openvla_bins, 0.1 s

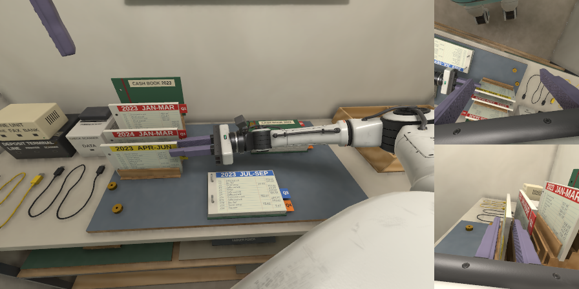R -126 11 505, -99 10 2, -5 -69 73, 26. L -203 -73 130, 0 73 69, -87 34 -36, 128. Base. Head -30 43. Camera 493, 0 -73 -69

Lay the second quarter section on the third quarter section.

125 128 128 128 128 128 51 128 128 128 128 128 128 255 128 128 128 128 128
